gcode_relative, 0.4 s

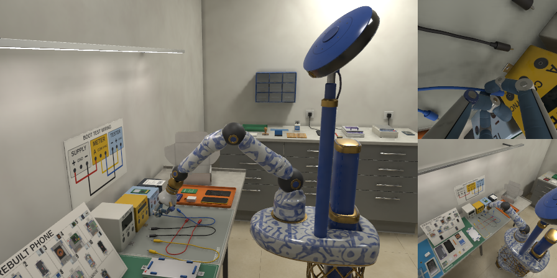R 665 51 34, 45 0 -89, 89 3 45, 13, tips 0 28 101, 8 -1 129, -8 -1 129. Base. Camera 115 1413 771, 21 -95 -24, -98 -21 -2

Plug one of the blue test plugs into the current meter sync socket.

G91 G1 X3.0 Y-1.1 Z-0.3 A0.0 B0.0 C0.0 S11.4
